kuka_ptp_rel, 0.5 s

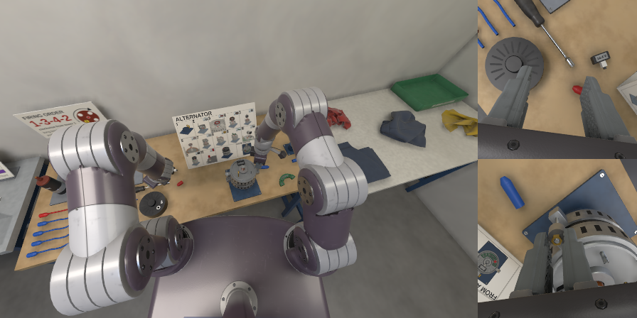R joints -14 32 32 92 1 24 -66, 435 -95 158, 0 1 -100, -98 20 0, 16. L joints 13 -17 72 108 -107 25 -30, 333 345 221, 28 47 -84, 86 -51 -1, 52. Torso joints 841. Base. Head 0 58. Camera 11 1 882, 53 0 -85, 0 -100 0

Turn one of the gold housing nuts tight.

R: PTP_REL {A1 0.35, A2 0.19, A3 0.25, A4 -0.94, A5 -0.26, A6 0.64, A7 -61.55}
